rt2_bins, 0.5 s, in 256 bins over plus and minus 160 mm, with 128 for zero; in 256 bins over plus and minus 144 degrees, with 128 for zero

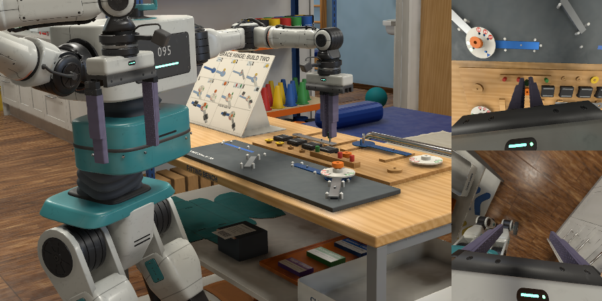R 303 -319 239, 0 0 -100, 0 -100 0, 128. L 322 498 97, 0 0 -100, -97 24 0, 11. Base. Camera 1107 -1221 522, -53 81 -24, 84 54 -4

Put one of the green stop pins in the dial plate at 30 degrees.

0 128 128 128 128 128 128 0 181 57 128 128 128 168 254 128 128 128
